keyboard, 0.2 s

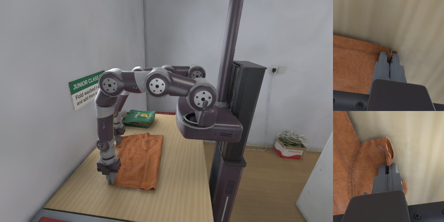R -310 632 902, 1 100 1, -100 1 6, 4. L -257 632 582, 0 100 0, -100 0 7, 6. Base. Camera 647, 1 40 91, 100 -2 0

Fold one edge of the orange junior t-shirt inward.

R> a2 r6 w1 x2 L> a1 r6
